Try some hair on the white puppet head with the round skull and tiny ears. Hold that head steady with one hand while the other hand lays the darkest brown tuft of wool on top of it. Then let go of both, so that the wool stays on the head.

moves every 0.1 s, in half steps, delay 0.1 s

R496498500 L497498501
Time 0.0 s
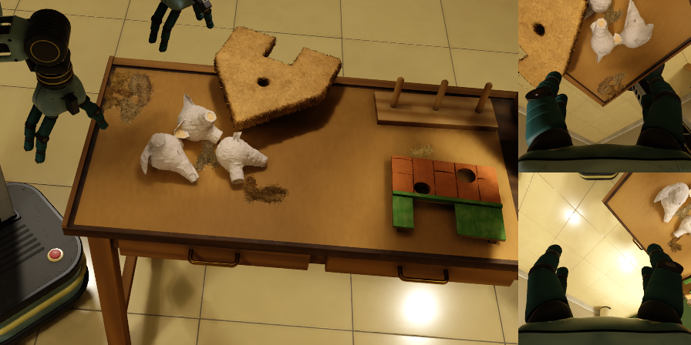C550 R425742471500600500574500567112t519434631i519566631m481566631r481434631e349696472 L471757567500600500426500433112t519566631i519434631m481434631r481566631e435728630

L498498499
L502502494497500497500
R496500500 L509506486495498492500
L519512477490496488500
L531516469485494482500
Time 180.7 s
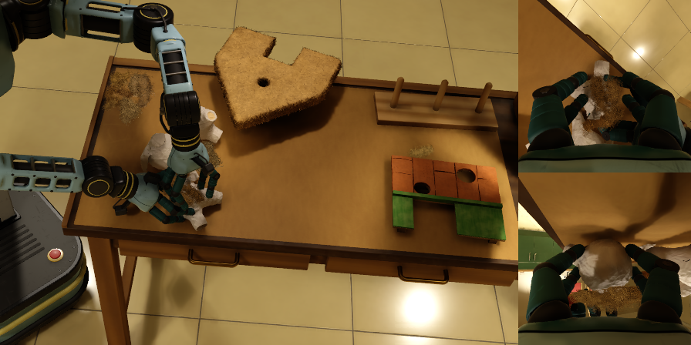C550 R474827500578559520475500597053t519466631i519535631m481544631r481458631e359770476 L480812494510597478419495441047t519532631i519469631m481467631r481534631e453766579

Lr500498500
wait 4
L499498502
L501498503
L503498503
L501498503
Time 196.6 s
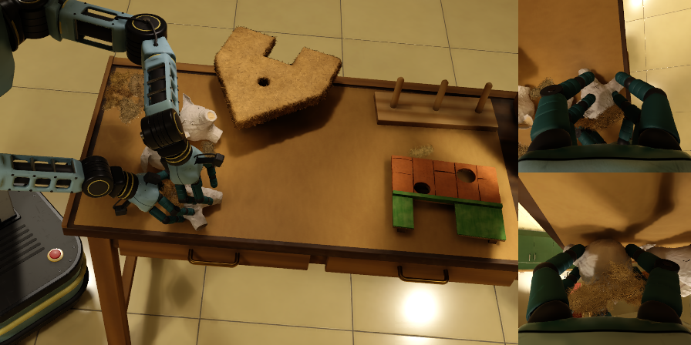C550 R474827500578559520475500597053t519466631i519535631m481544631r481458631e359770476 L487808493536593505480513403027t519522631i519479631m481479631r481522631e450763565

L496490509476530508500
L494492511473534509500
L494490511471534510500
L494490511471534510500
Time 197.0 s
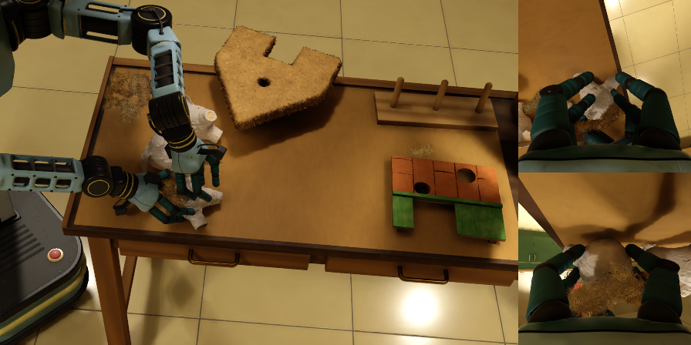C550 R474827500578559520475500597053t519466631i519535631m481544631r481458631e359770476 L486806494531594486463498407028t519522631i519478631m481478631r481522631e452764575

L494490511471536510500
L494490511471536510500
L495490509471536510500
L495492509471536510500
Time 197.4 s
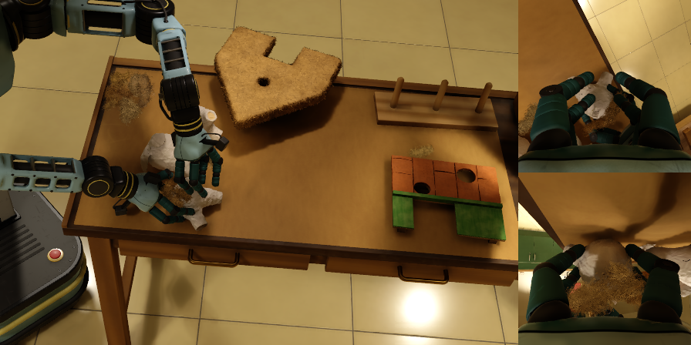C550 R474827500578559520475500597053t519466631i519535631m481544631r481458631e359770476 L486805495520591464445480419028t519522631i519478631m481478631r481522631e453766586

L495492509471536510500
L495492509471536510500
L495492509471534510500
L495492509471534510500
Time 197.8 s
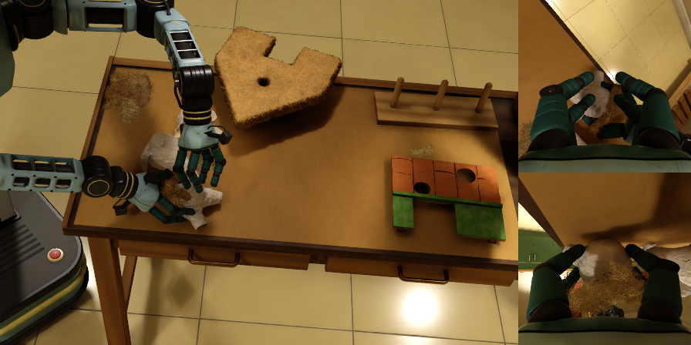C550 R474827500578559520475500597053t519466631i519535631m481544631r481458631e359770476 L485803496505584446432464437028t519522631i519478631m481478631r481522631e452768595

L495492509471534510500
L495492509471536510500
L495492507471534508500
L495494507473532509500
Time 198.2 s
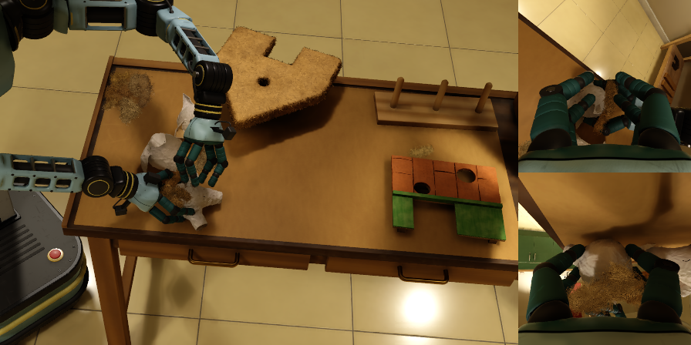C550 R474827500578559520475500597053t519466631i519535631m481544631r481458631e359770476 L484802497488573433423450459028t519522631i519478631m481478631r481522631e451770599

L492498505478526507500
L488502504483520506500
L482510502490512503500
L476516502
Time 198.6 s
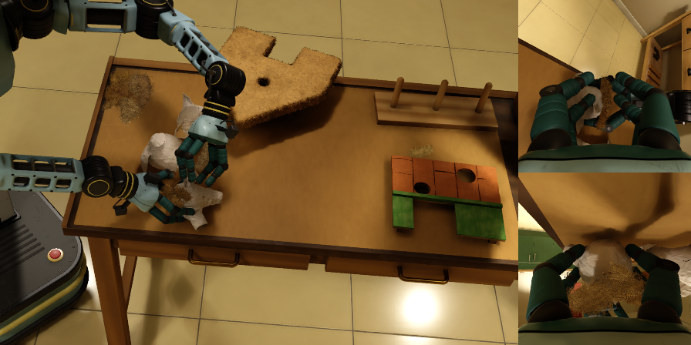C550 R474827500578559520475500597053t519466631i519535631m481544631r481458631e359770476 L482801498474563427421443478028t519522631i519478631m481478631r481522631e450772600

L480514501
hold
hold
hold
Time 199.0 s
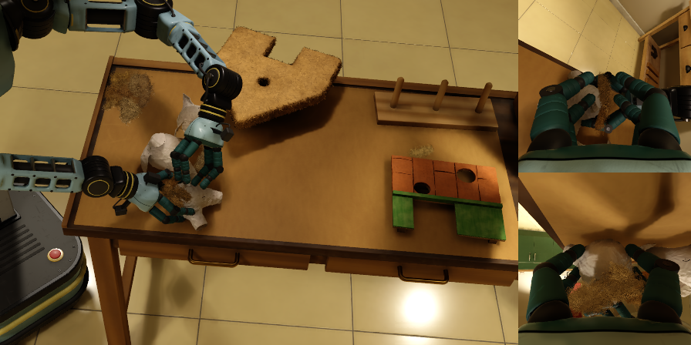C550 R474827500578559520475500597053t519466631i519535631m481544631r481458631e359770476 L480804498473563427421443480028t519522631i519478631m481478631r481522631e450773601

L494504493
L492510486
L490514481
L490516481
L490516481e504502484
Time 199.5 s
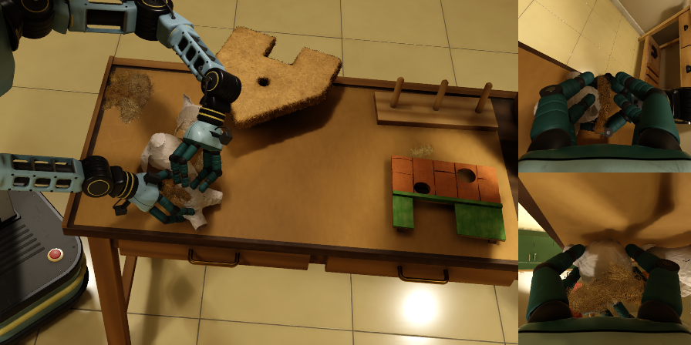C550 R474827500578559520475500597053t519466631i519535631m481544631r481458631e359770476 L479805496473563427421442480028t519522631i519478631m481478631r481522631e450774600

L490516481
L491514479
L492512482
hold
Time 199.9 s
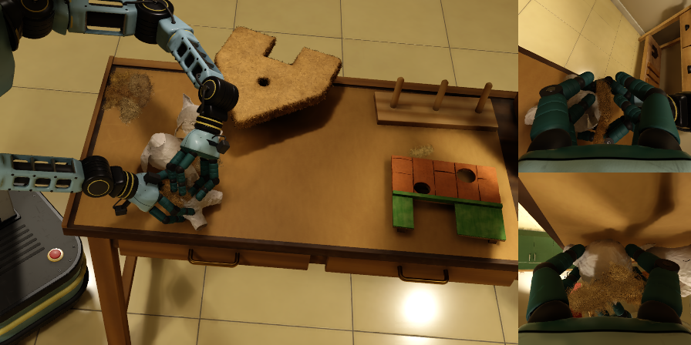C550 R474827500578559520475500597053t519466631i519535631m481544631r481458631e359770476 L478808493473563427421442480028t519522631i519478631m481478631r481522631e450775598

hold
L496500499
hold
hold
Lt500494500i500505500m500505500r500495500
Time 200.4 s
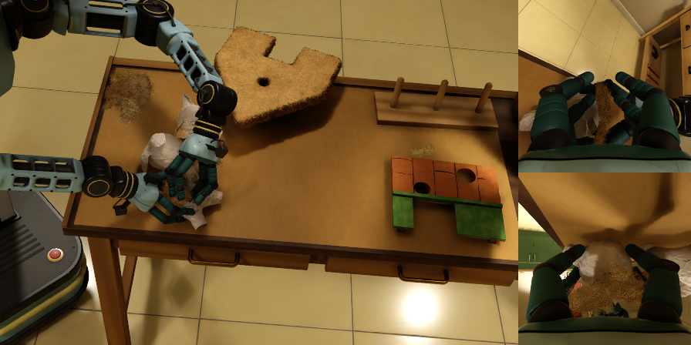C550 R474827500578559520475500597053t519466631i519535631m481544631r481458631e359770476 L477809491473563427421442480028t519522631i519478631m481478631r481522631e451775597

hold
Lt500494500m500505500r500495500
Lt500494500i500505500m500505500r500495500
Lt500494500i500505500m500505500r500495500
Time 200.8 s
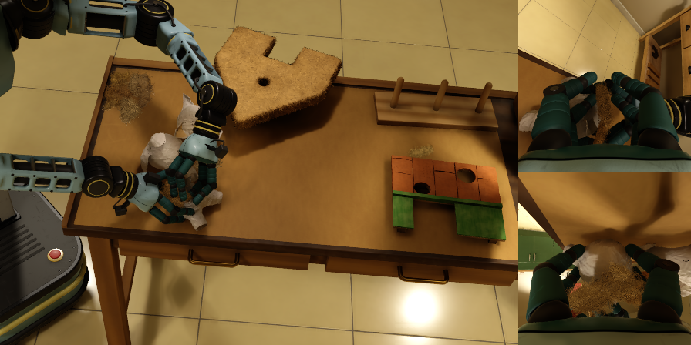C550 R474827500578559520475500597053t519466631i519535631m481544631r481458631e359770476 L477809491473563427421443480017t519516631i519483631m481483631r481517631e451775597

Lt500494500i500505500m500505500r500495500
Lt500494500i500505500m500505500r500495500
Lt500494500i500505500m500505500r500495500
Lt500494500i500505500m500505500r500495500
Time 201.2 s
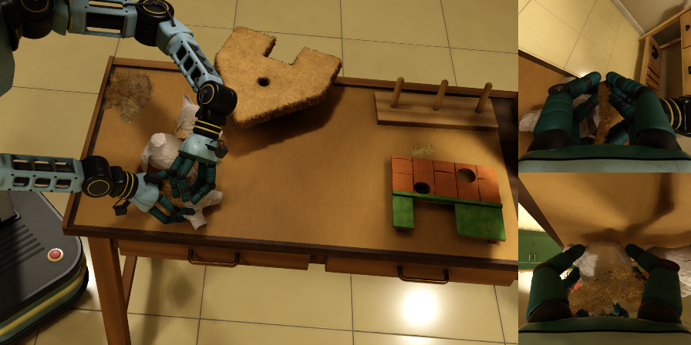C550 R474827500578559520475500597053t519466631i519535631m481544631r481458631e359770476 L477809491473563427421443480004t519508631i519488631m481488631r481512631e451775597

Lt500494500i500505500m500506500r500495500
Lt500494500i500505500m500506500r500495500
Li500506499m500507499r500494499
Li500507499m500508499r500493499
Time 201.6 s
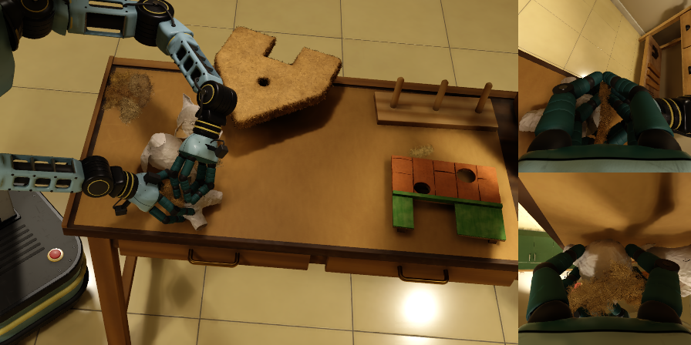C550 R474827500578559520475500597053t519466631i519535631m481544631r481458631e359770476 L477809491473563427421443480000t519503633i519491632m481492633r481509632e451775597

Li500508499m500504499r500496499
Lt500497498i500509498m500504498
Lt500495497i500507497m500508497r500493497
Lt500491495i500511494m500513494r500487494
Li500512494m500514494r500486494
Lt500491496m500514494
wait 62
L503490499
L508484496
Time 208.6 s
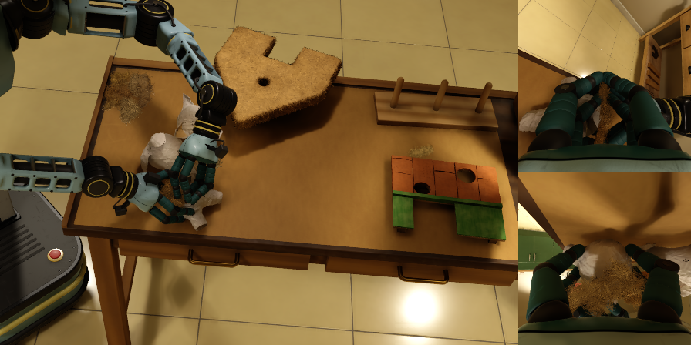C550 R474827500578559520475500597053t519466631i519535631m481544631r481458631e359770476 L477809491473563427421443480000t519503632i519492633m481492633r481509633e451775597

L510478495
L512478496499500502500
L511484498502496507500
L511492498501494515500
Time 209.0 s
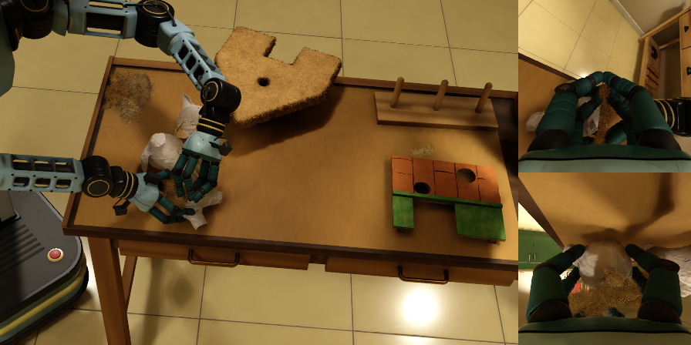C550 R474827500578559520475500597053t519466631i519535631m481544631r481458631e359770476 L479806491473563427421442480000t519503632i519492633m481492633r481509633e451775595

L513500500502490524500
L514506503503488533500
L518510504505486538500
L518512504504484542500
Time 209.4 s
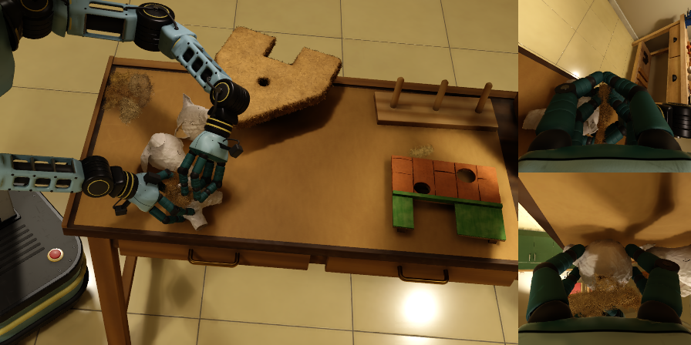C550 R474827500578559520475500597053t519466631i519535631m481544631r481458631e359770476 L482806491468559426432431475000t519503632i519492633m481492633r481509633e451775592

L519512505504484542500
L519512505504484542500
L518512504504484542500
L518512504504484540500
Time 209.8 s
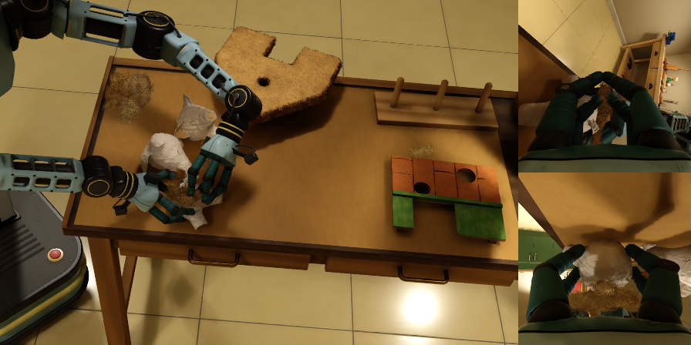C550 R474827500578559520475500597053t519466631i519535631m481544631r481458631e359770476 L486808492460551424454417468000t519503632i519492633m481492633r481509633e451777587

L516510504504486536500
L512508502503488531500
L507506503504490523500
L504504501503492516500
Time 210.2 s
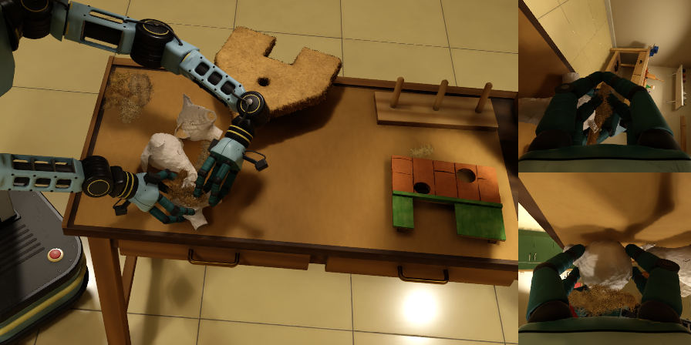C550 R474827500578559520475500597053t519466631i519535631m481544631r481458631e359770476 L489810492456544422476410463000t519503632i519492633m481492633r481509633e451779581

hold
hold
L497498501
L497498501500500500500
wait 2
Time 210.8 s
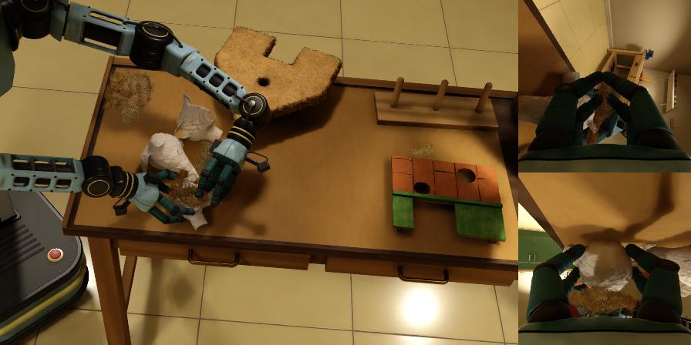C550 R474827500578559520475500597053t519466631i519535631m481544631r481458631e359770476 L489811492456542421482409462000t519503632i519492633m481492633r481509633e451779580

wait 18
L497502503
L497506503
L496510505
L496510505
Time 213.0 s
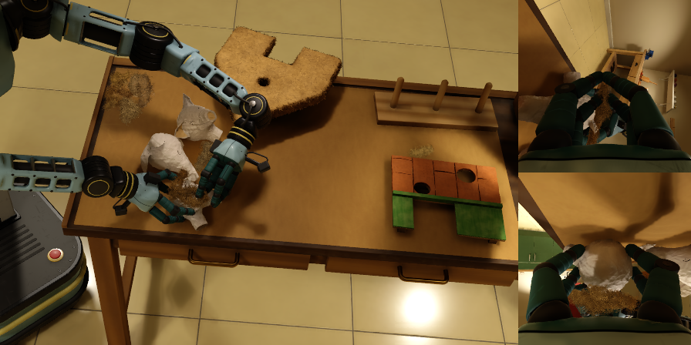C550 R474827500578559520475500597053t519466631i519535631m481544631r481458631e359770476 L489811493456542421482409462000t519503632i519492633m481492633r481509633e451780580

L495510507
L495508507
L496504505
hold
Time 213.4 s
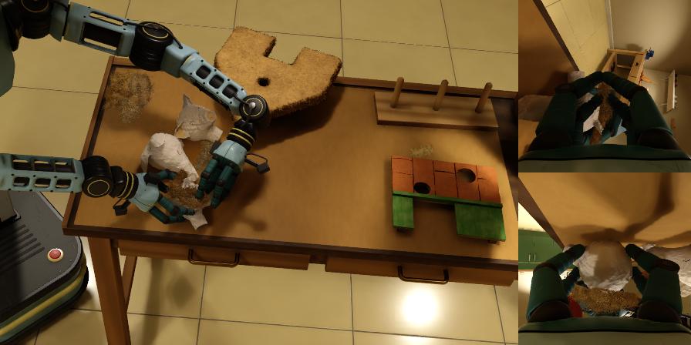C550 R474827500578559520475500597053t519466631i519535631m481544631r481458631e359770476 L489813494456542421482409462000t519503632i519492633m481492633r481509633e451780581

hold
hold
hold
hold
L496498500
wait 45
L497498503
L496498505
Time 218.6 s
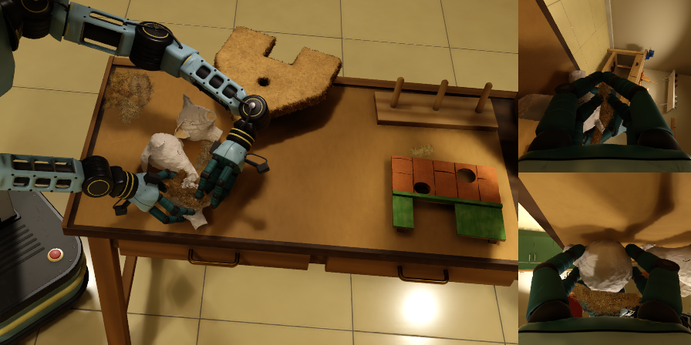C550 R474827500578559520475500597053t519466631i519535631m481544631r481458631e359770476 L489814494456542421482409462000t519503632i519492633m481492633r481509633e451781581

L495498507
L495498507
L497496507
hold
